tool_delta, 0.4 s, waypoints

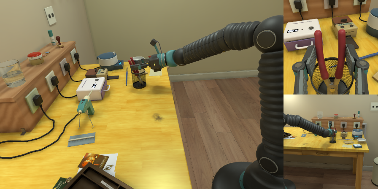R -65 372 892, -95 19 23, 24 0 97, 48. Camera 489, -4 52 85, 100 8 0

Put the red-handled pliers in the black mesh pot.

R504500488501499499519
